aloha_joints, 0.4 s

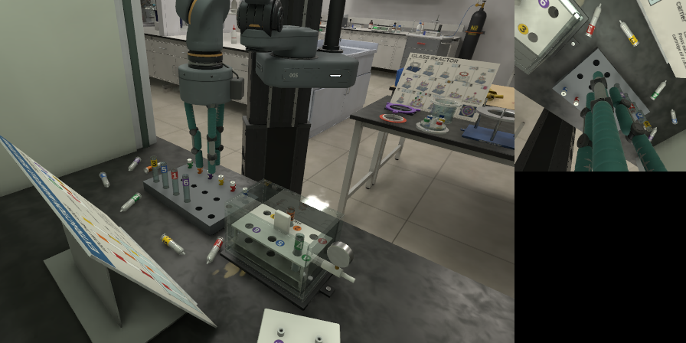R joints 55 -28 36 114 -7 34 -79, 458 -285 176, 1 1 -100, 66 -75 0, 28. Torso joints 865. Camera 1062 -300 485, -86 17 -48, 17 98 5
[0.968, -0.493, 0.622, 1.996, -0.130, 0.595, -1.370, 0.22, 0.865]

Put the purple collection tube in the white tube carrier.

[1.102, -0.459, 0.640, 2.091, -0.120, 0.474, -1.479, 0.22, 0.865]
